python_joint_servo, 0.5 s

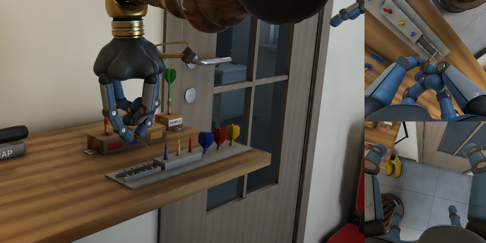R joints 39 -8 -13 117 30 -85 78, 591 -309 250, 56 31 -77, -5 -91 -40, 195, tips 0 -110 179, 109 0 179, 0 109 179, -109 0 179. L joints 12 6 -6 88 3 -97 15, 572 278 85, -4 -5 -100, -94 -34 6, 0, tips 0 -17 151, 12 0 180, 0 24 111, -13 0 180. Torso joints 742. Base. Camera -262 566 363, 87 -41 -28, -41 -91 4
right.servo_j([0.677, -0.141, -0.232, 2.047, 0.521, -1.481, 1.365])
right.gripper.move(0.195)
right.move_thumb(0.000, -0.110, 0.179)
right.move_index(0.109, 0.000, 0.179)
right.move_middle(0.000, 0.109, 0.179)
right.move_ring(-0.109, 0.000, 0.179)
left.servo_j([0.201, 0.106, -0.109, 1.540, 0.061, -1.689, 0.259])
left.gripper.move(0.000)
left.move_thumb(0.000, -0.017, 0.151)
left.move_index(0.012, 0.000, 0.180)
left.move_middle(0.000, 0.024, 0.111)
left.move_ring(-0.013, 0.000, 0.180)
torso.move(0.742)
base.move(0.000, 0.000, 0.000)

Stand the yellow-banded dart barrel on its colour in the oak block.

right.servo_j([0.677, -0.140, -0.232, 2.046, 0.521, -1.481, 1.366])
left.servo_j([0.092, 0.016, -0.202, 1.633, -0.153, -1.310, 0.466])
left.move_thumb(0.000, -0.020, 0.148)
left.move_index(0.009, 0.000, 0.178)
left.move_middle(0.000, 0.025, 0.111)
left.move_ring(-0.009, 0.000, 0.178)
